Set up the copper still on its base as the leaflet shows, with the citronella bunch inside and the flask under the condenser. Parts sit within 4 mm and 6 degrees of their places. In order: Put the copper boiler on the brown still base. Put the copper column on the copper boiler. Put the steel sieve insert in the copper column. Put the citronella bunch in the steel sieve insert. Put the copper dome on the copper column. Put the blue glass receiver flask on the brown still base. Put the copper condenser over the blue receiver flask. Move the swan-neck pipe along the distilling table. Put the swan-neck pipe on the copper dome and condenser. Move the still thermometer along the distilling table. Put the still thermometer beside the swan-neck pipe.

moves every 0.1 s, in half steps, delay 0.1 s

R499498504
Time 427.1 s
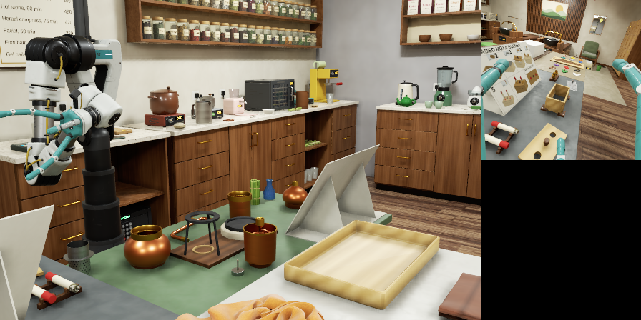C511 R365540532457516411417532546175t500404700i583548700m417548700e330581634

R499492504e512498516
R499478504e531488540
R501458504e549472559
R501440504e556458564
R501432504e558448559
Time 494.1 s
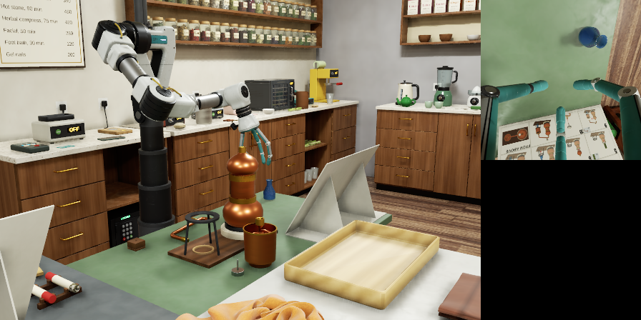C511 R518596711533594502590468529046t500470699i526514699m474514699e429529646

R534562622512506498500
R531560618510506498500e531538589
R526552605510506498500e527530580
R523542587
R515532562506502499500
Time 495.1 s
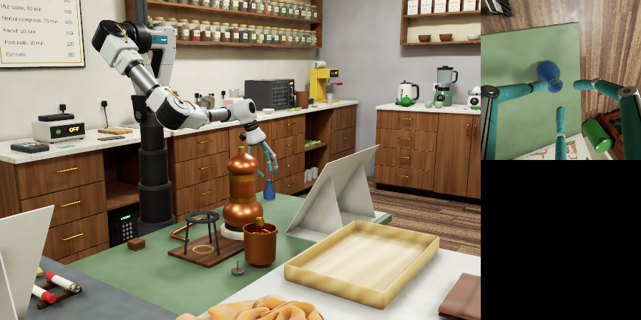C511 R525610738535593509591464522046t500470699i526514699m474514699e436537667

R500536502t500504499i495497499m505497499
R500550502t500501500i499500500m501500500
R500548502t500504499i496498499m504498499
R498540502t500499501i502502501m498501501
R498532502i502501501m498501501
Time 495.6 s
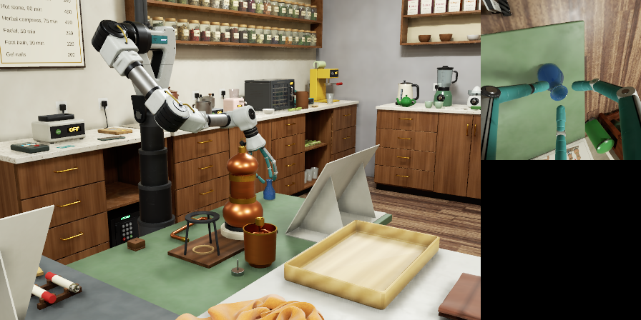C511 R525618737535593508591464522040t500473699i523513698m477513699e434540669

hold
hold
hold
hold
Rt500503500i497499500m503499500
Rt500509500i493496500m508496500
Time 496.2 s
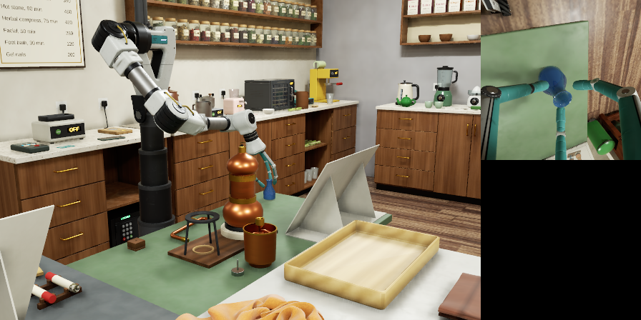C511 R525620737535593508591464522043t500472700i524514700m476514700e433541670

Rt500513500i490494500m511494500
Rt500513500i490494500m511494500
Rt500504499i496497499m504497499
Rt500507497i490494496m510493496
Rt500513494i483490492m518488491
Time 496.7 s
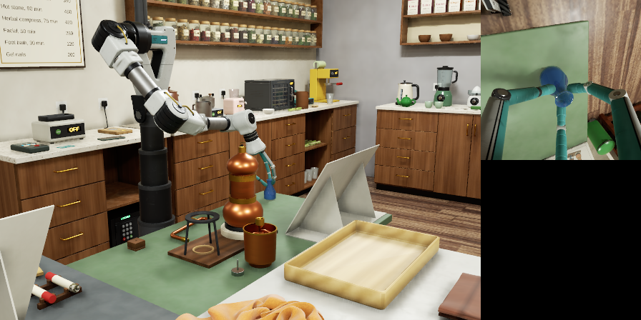C511 R525620737535593508591464522021t500483699i515508699m485509700e433541670

Rt500516494i480490492m520488491
Ri481490492
R501490504
R501478504i481489492
R501462504e507488486
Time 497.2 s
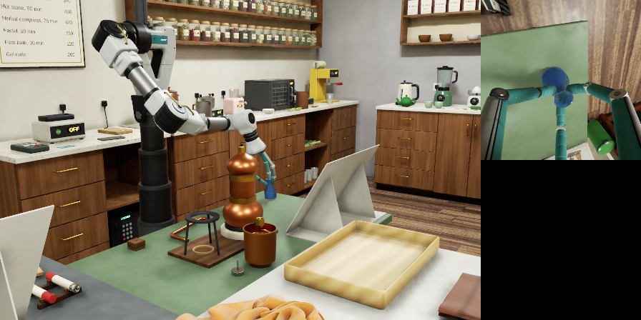C511 R525619738535593508591464522019t500485698i514508699m486508699e434541670

R498452502e508484482
R498446500e510482481
R498448502e509484486
R498462502i479489491m521488491e506488491
Rt500516494i478488490m522487490
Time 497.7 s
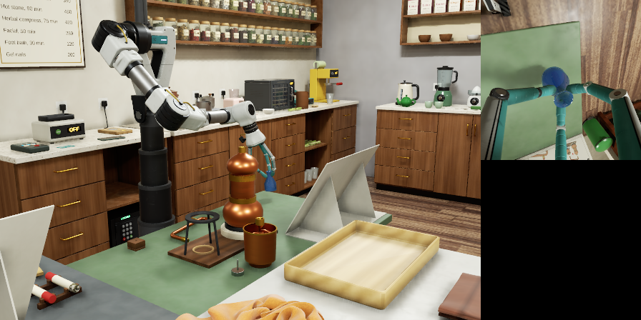C511 R525610738536593508591464522019t500485698i514508699m486508699e435538667

Ri478488491
hold
Rt500515495
hold
R492498491500502500500
R479498470500508498500
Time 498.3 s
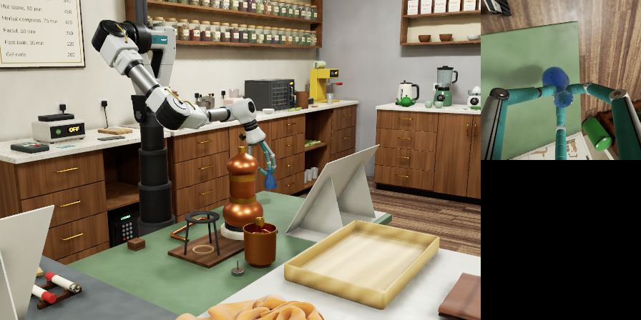C511 R525609737535593508591464521018t500485698i514508698m486508699e435537667

R459500441500512498500
R443500414500518498500m523488491
R429498397500520498500e421508419
R423498388500524498500e412504414
R420498384500524498500e406500416
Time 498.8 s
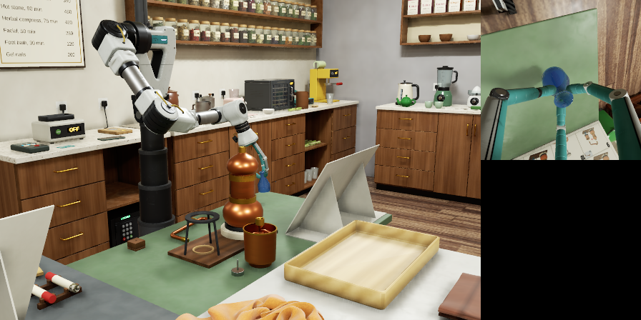C511 R515609720538593504592462511018t500485698i514508698m486508699e422540653

R420500382500524500500e401498421
R421498380498524500500e398494426
R422498382498524500500e397490430
R420498382498524498500e394484433
R420500382498526498500e393478437
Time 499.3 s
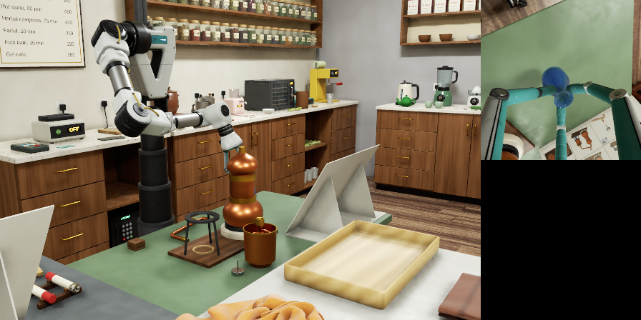C511 R499609695538592497592462495018t500485698i514508698m486508699e402539638

R420500382500526498500e391474441
R422500382500526498500e390468446
R422498382500524498500
R422496382498524498500
R420498382498524500500
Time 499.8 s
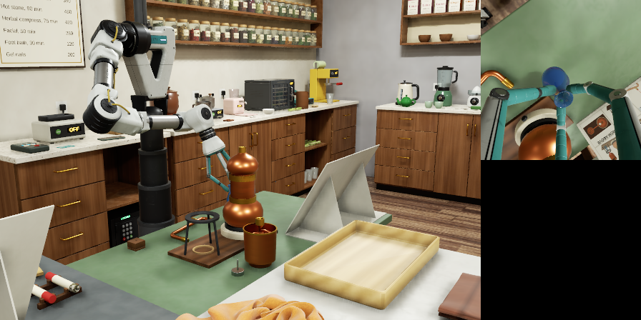C511 R483609670539592491589460479018t500485698i514508698m486508699e380533627

R420498382498524500500e396448463
R422498382498524498500e397444467
R421498380498524498500e400438470
R421498380500524498500e403438476
R421496380500526498500e408436481
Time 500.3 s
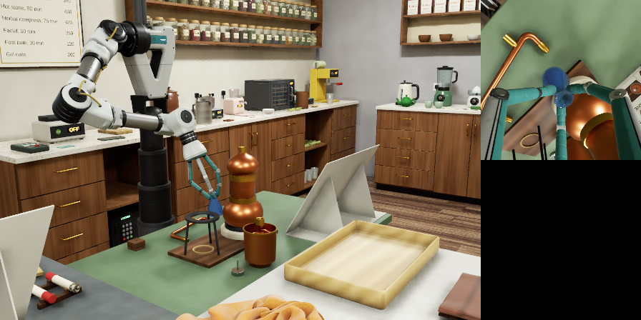C511 R467609645537591483584459465018t500485698i514508698m486508699e360522621

R420498382500526498500e413434484
R422496382498524498500
R422498382498524498500
R422498382500524498500
R438504382500522498500t500514495i477488490m523488490
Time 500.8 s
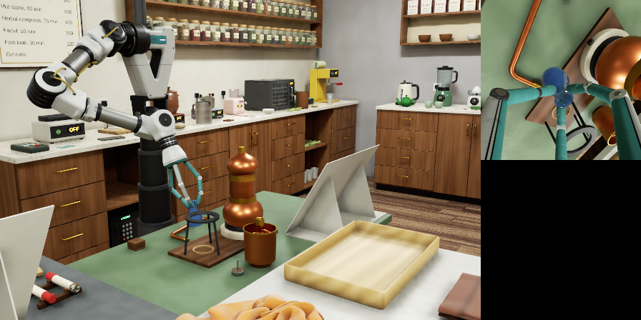C511 R451610619535591477576458451018t500485698i514508698m486508699e344510618

R468512386500518498500
R502520402498514500500
R527524425
R535520454
R524510477
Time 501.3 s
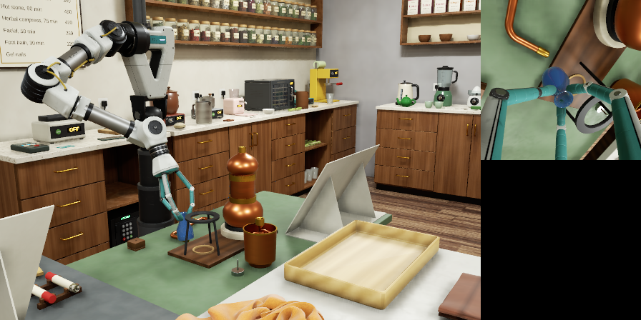C511 R450614600533591474572458444018t500485698i514508698m486508699e345508618

hold
hold
R500498502500500498500
hold
hold
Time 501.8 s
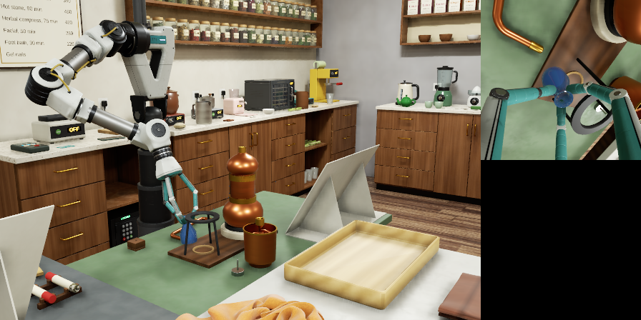C511 R452614599533591474571458444018t500485698i514508698m486508699e346509618

hold
R509502496
R516506488
R518510488
R512510491e516502497
R505506497
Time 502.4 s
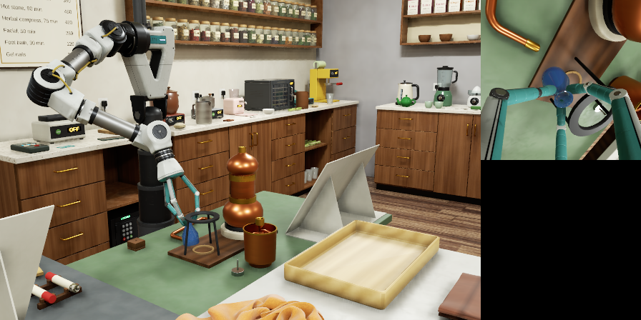C511 R454616597533591474571458444018t500485698i514508698m486508699e348511618

R502502500500500500500
hold
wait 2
Rt500510497i482492493m518491493
Rt500504499i494497498m506497498
Rt500499500i501500500m499500500
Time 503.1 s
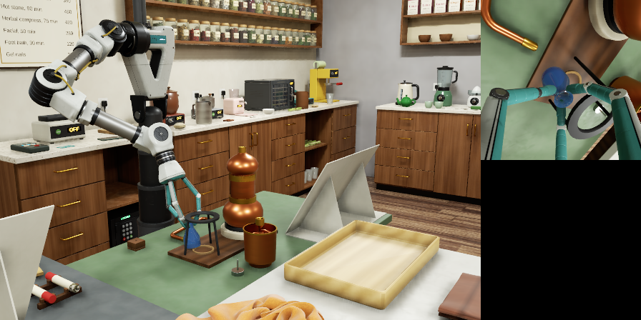C511 R455617597533591474571458444019t500485698i514508698m486509699e349511617

Rt500499500i501501500m499501500
Rt500498500i501501500m499501500
Rt500498500i501501500m498501500
Rt500497500i503502500m497502500
hold
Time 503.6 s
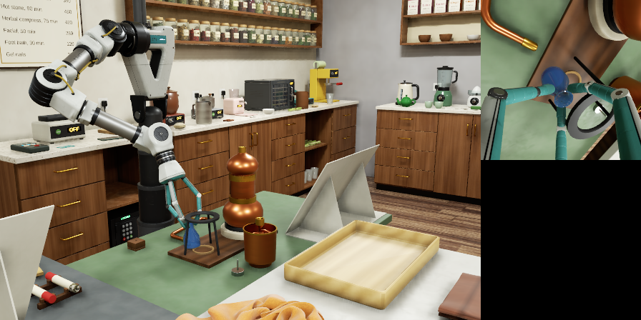C511 R455617597533591474571458444025t500482699i516510699m484510699e349510617

Rt500497500m497501500
Rt500497500i502501500
R499498504t500497501
R493498508i501501501
R486498513
